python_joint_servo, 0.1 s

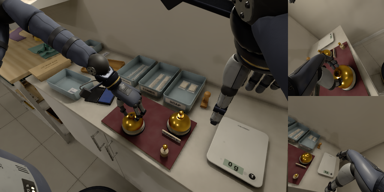R joints 123 53 -80 102 -91 97 -131, 500 -245 1205, 0 0 -100, 100 0 0, 96, tips 15 -12 123, 21 106 124, 4 106 125, -13 107 122, -28 104 102. L joints 131 27 -136 116 122 -20 -6, 457 27 949, 0 0 -100, -38 92 0, 35, tips 15 -22 124, 24 -71 125, 6 -72 125, -10 -41 66, -21 -39 59. Torso joints 618. Camera 265 -272 1409, 46 52 -72, 71 -70 -5
right.servo_j([2.149, 0.932, -1.394, 1.788, -1.583, 1.700, -2.290])
right.gripper.move(0.096)
right.move_thumb(0.015, -0.012, 0.123)
right.move_index(0.021, 0.106, 0.124)
right.move_middle(0.004, 0.106, 0.125)
right.move_ring(-0.013, 0.107, 0.122)
right.move_little(-0.028, 0.104, 0.102)
left.servo_j([2.295, 0.469, -2.368, 2.019, 2.130, -0.344, -0.098])
left.gripper.move(0.035)
left.move_thumb(0.015, -0.022, 0.124)
left.move_index(0.024, -0.071, 0.125)
left.move_middle(0.006, -0.072, 0.125)
left.move_ring(-0.010, -0.041, 0.066)
left.move_little(-0.021, -0.039, 0.059)
torso.move(0.618)

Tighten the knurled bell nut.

right.servo_j([2.149, 0.930, -1.394, 1.788, -1.583, 1.700, -2.289])
left.servo_j([2.387, 0.385, -2.471, 2.053, 2.104, -0.235, 0.076])
left.gripper.move(0.034)
left.move_thumb(0.016, -0.022, 0.124)
left.move_ring(-0.010, -0.040, 0.066)
left.move_little(-0.021, -0.039, 0.060)
